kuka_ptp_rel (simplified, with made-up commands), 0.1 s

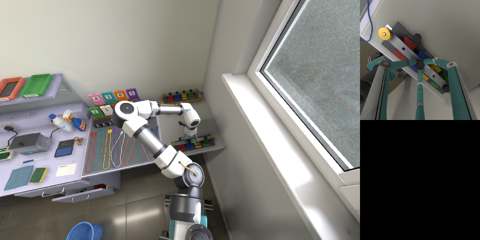R joints 122 26 95 129 -98 -63 -5, 58 -523 65, 0 0 -100, -84 -54 0, 21, tips 0 -17 199, 15 8 199, -15 9 199. Torso joints 265. Base. Head -84 56. Camera 81 -81 997, 6 -55 -83, -99 -11 0

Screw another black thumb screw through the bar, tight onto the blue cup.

PTP_REL {A1 -0.99, A2 -0.22, A3 -0.17, A4 -0.01, A5 0.26, A6 -1.01, A7 12.52}
GRIP(6.5)
